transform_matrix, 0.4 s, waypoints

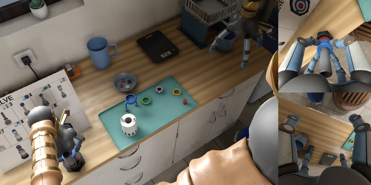R 425 -421 217, 0 0 -100, 64 77 0, 195, tips 0 -110 179, 109 0 179, 0 109 179, -109 0 179. L 637 408 103, -1 -1 -100, -20 -98 1, 50, tips 0 36 178, 35 1 178, 0 -33 178, -35 1 178. Camera 131 458 1050, 43 -39 -81, -72 -69 -5
right matrix: -0.767 0.641 -0.001 0.425 0.641 0.767 0.004 -0.421 0.003 0.002 -1.000 0.217; gripper: 0.195; thumb: 0.000 -0.110 0.179; index: 0.109 0.000 0.179; middle: 0.000 0.109 0.179; ring: -0.109 0.000 0.179
left matrix: 0.980 -0.201 -0.008 0.637 -0.201 -0.980 -0.008 0.408 -0.006 0.009 -1.000 0.103; gripper: 0.050; thumb: 0.000 0.036 0.178; index: 0.035 0.001 0.178; middle: 0.000 -0.033 0.178; ring: -0.035 0.001 0.178

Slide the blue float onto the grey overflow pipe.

right matrix: -0.767 0.641 -0.001 0.424 0.641 0.767 0.005 -0.422 0.004 0.003 -1.000 0.217
left matrix: 0.980 -0.201 -0.003 0.636 -0.201 -0.980 -0.005 0.408 -0.002 0.006 -1.000 0.080; gripper: 0.035; thumb: 0.000 0.021 0.171; index: 0.017 0.003 0.170; middle: 0.000 -0.014 0.170; ring: -0.016 0.002 0.170
